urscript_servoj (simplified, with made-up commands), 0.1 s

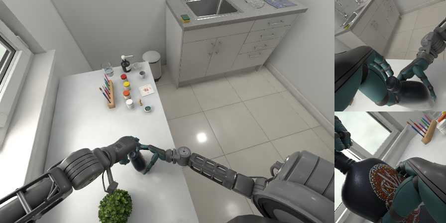R joints -20 13 -16 100 118 -30 -28, 407 -36 127, 13 99 -5, 99 -13 2, 96, tips 15 -13 122, 22 112 120, 5 111 123, -12 111 120. L joints 100 32 -114 118 79 -34 16, 406 -34 260, 0 0 -100, -26 96 0, 40, tips 15 -19 125, 21 -74 125, 4 -75 125, -13 -75 122. Torso joints 426. Base. Camera 211 -46 816, 39 -35 -85, -67 -74 0
right: servoj([-0.3571, 0.2298, -0.2725, 1.7401, 2.0634, -0.5197, -0.4871])
right: rq_move(0)
right: set_thumb([0.015, -0.013, 0.122])
right: set_index([0.022, 0.112, 0.120])
right: set_middle([0.005, 0.111, 0.123])
right: set_ring([-0.012, 0.111, 0.120])
left: servoj([1.7450, 0.5544, -1.9873, 2.0532, 1.3709, -0.5882, 0.2856])
left: rq_move(148)
left: set_thumb([0.015, -0.019, 0.125])
left: set_index([0.021, -0.074, 0.125])
left: set_middle([0.004, -0.075, 0.125])
left: set_ring([-0.013, -0.075, 0.122])
set_torso([0.426])
set_base([0.000, 0.000, 0.0000])

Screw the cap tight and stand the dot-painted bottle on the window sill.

right: servoj([-0.3623, 0.2282, -0.2712, 1.7386, 2.0622, -0.5217, -0.4949])
right: rq_move(3)
right: set_thumb([0.007, 0.024, 0.124])
right: set_index([0.022, 0.090, 0.125])
right: set_middle([0.005, 0.093, 0.125])
right: set_ring([-0.011, 0.098, 0.123])
left: servoj([1.7041, 0.5590, -1.9437, 2.1295, 1.0334, -0.7423, 0.8031])
left: rq_move(147)
left: set_index([0.021, -0.075, 0.125])
set_base([0.000, 0.000, 0.0002])
